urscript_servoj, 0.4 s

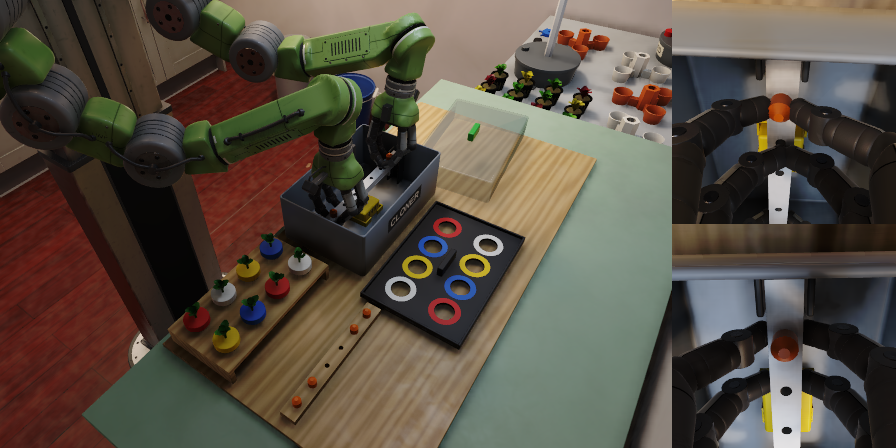R joints -42 9 33 66 127 138 -11, 429 114 85, 1 1 -100, -100 0 -1, 13, tips 18 -13 145, 18 16 146, -18 15 145, -18 -14 145. L joints 22 -23 73 56 134 144 -75, 431 288 105, -3 -20 -98, 100 0 -3, 7, tips 18 9 144, 18 -14 145, -18 -3 146, -18 6 145. Torso joints 803. Base. Camera 857 -464 774, -43 56 -71, 82 58 -3
servoj([-0.7273, 0.1638, 0.5691, 1.1604, 2.2232, 2.4102, -0.1932]) # right
rq_move(229) # right
set_thumb([0.018, -0.013, 0.145]) # right
set_index([0.018, 0.016, 0.146]) # right
set_middle([-0.018, 0.015, 0.145]) # right
set_ring([-0.018, -0.014, 0.145]) # right
servoj([0.3789, -0.4101, 1.2744, 0.9751, 2.3377, 2.5178, -1.3097]) # left
rq_move(241) # left
set_thumb([0.018, 0.009, 0.144]) # left
set_index([0.018, -0.014, 0.145]) # left
set_middle([-0.018, -0.003, 0.146]) # left
set_ring([-0.018, 0.006, 0.145]) # left
set_torso([0.803])
set_base([0.000, 0.000, 0.0000])

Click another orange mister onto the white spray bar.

servoj([-0.7234, 0.1759, 0.5324, 1.1516, 2.2557, 2.3701, -0.1661]) # right
rq_move(254) # right
set_thumb([0.018, 0.023, 0.120]) # right
set_index([0.018, -0.036, 0.105]) # right
set_middle([-0.018, -0.034, 0.107]) # right
set_ring([-0.018, 0.033, 0.108]) # right
servoj([0.3834, -0.3885, 1.2284, 0.9691, 2.3664, 2.4897, -1.2946]) # left
rq_move(255) # left
set_thumb([0.018, -0.023, 0.122]) # left
set_index([0.018, 0.035, 0.108]) # left
set_middle([-0.018, 0.044, 0.101]) # left
set_ring([-0.018, -0.040, 0.104]) # left
set_torso([0.801])
set_base([0.000, 0.000, -0.0002])
